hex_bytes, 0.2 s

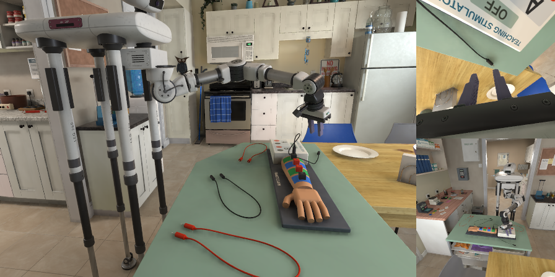R 456 267 999, 26 92 28, -54 -10 83, 29. Base. Camera 392, -1 27 96, 100 3 0

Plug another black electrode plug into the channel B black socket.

78A7E392967A6E3526BC9800800800
